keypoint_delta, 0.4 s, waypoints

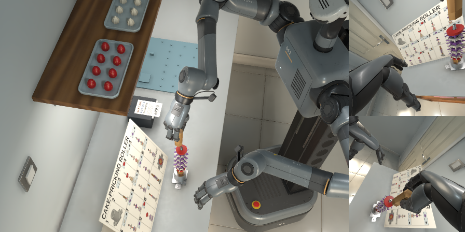R 27 1296 794, 1 100 0, -53 0 -85, 21, tips 17 28 123, 25 67 124, 6 64 124, -13 42 57. L 150 1388 600, -1 100 -1, 96 1 28, 96, tips 17 13 122, 29 -106 123, 6 -107 125, -18 -107 121. Base. Camera 2437, 1 83 56, 100 -1 0

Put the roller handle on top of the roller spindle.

R511511492493499487508499512t502514497i499493498m500494498r500499500 L500500500 B500500500
